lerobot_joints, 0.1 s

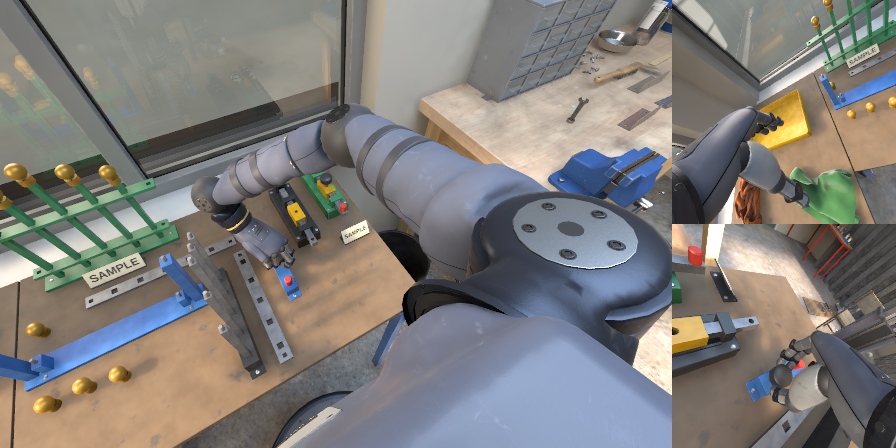R joints 73 21 -109 65 -80 95 23, 473 -191 59, 0 -1 -100, -92 -38 0, 27, tips 15 27 124, 23 70 125, 6 70 125, -10 40 65, -22 39 59. L joints -14 56 49 123 69 -96 6, 380 479 345, 0 0 -100, -100 0 0, 96, tips 15 12 123, 21 -106 124, 4 -106 125, -13 -107 122, -28 -104 102. Torso joints 806. Base. Head -42 54. Camera 104 -49 708, 43 -39 -81, -68 -74 0
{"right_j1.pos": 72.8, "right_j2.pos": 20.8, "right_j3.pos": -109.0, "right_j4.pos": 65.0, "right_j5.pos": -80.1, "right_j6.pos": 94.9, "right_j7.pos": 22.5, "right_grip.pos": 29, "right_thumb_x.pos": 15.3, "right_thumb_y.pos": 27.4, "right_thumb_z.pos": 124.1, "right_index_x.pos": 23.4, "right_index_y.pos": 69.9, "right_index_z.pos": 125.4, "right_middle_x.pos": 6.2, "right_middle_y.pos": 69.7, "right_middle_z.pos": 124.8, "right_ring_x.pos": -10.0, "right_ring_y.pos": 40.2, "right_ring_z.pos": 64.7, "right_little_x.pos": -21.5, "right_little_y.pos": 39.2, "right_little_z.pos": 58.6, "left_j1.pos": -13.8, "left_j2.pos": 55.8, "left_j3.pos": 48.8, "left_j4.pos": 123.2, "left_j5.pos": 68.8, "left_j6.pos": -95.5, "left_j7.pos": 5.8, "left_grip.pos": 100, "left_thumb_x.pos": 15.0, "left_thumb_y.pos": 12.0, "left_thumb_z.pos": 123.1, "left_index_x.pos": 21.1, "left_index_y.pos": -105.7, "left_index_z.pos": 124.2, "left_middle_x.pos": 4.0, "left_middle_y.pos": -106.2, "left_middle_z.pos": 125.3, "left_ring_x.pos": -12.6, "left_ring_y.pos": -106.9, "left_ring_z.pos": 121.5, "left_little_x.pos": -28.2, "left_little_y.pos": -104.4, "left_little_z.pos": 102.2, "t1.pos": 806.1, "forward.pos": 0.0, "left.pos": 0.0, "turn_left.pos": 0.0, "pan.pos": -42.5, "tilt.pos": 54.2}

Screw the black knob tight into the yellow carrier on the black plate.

{"right_j1.pos": 73.3, "right_j2.pos": 21.2, "right_j3.pos": -108.9, "right_j4.pos": 65.9, "right_j5.pos": -79.9, "right_j6.pos": 95.2, "right_j7.pos": 22.9, "right_grip.pos": 12, "right_thumb_x.pos": 17.3, "right_thumb_y.pos": 48.2, "right_thumb_z.pos": 117.7, "right_index_x.pos": 22.5, "right_index_y.pos": 59.3, "right_index_z.pos": 122.9, "right_middle_x.pos": 5.7, "right_middle_y.pos": 59.2, "right_middle_z.pos": 121.3, "right_ring_x.pos": -10.0, "right_ring_y.pos": 40.0, "right_ring_z.pos": 61.7, "right_little_x.pos": -20.4, "right_little_y.pos": 39.6, "right_little_z.pos": 55.9, "left_j1.pos": -13.8, "left_j2.pos": 55.8, "left_j3.pos": 48.9, "left_j4.pos": 123.3, "left_j5.pos": 68.8, "left_j6.pos": -95.6, "left_j7.pos": 5.8, "left_grip.pos": 100, "left_thumb_x.pos": 15.0, "left_thumb_y.pos": 12.0, "left_thumb_z.pos": 123.1, "left_index_x.pos": 21.1, "left_index_y.pos": -105.6, "left_index_z.pos": 124.2, "left_middle_x.pos": 4.0, "left_middle_y.pos": -106.2, "left_middle_z.pos": 125.3, "left_ring_x.pos": -12.6, "left_ring_y.pos": -106.9, "left_ring_z.pos": 121.5, "left_little_x.pos": -28.2, "left_little_y.pos": -104.4, "left_little_z.pos": 102.2, "t1.pos": 806.1, "forward.pos": -0.2, "left.pos": 0.0, "turn_left.pos": 0.0, "pan.pos": -42.5, "tilt.pos": 54.2}
